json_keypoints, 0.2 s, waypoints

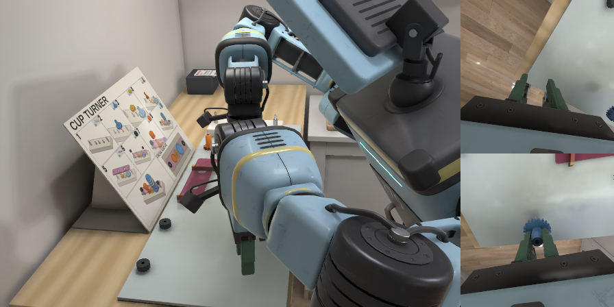R 392 -140 980, 0 1 -100, -20 -98 -1, 20. L 435 84 967, 1 0 -100, 0 -100 0, 40. Base. Camera 517 650 1452, -10 -89 -45, -99 14 -5
{"right": {"points": [392.8, -141.0, 1100.1, 396.5, -120.3, 980.2, 388.4, -159.8, 979.9]}, "left": {"points": [433.7, 84.1, 1086.6, 435.0, 54.2, 966.6, 435.0, 113.8, 966.6]}, "base": [0.0, 0.0, 0.000]}

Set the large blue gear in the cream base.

{"right": {"points": [393.0, -140.6, 1103.8, 395.6, -125.3, 983.9, 389.7, -154.5, 983.7]}, "left": {"points": [433.6, 84.2, 1086.7, 434.9, 54.3, 966.8, 434.9, 113.8, 966.7]}}
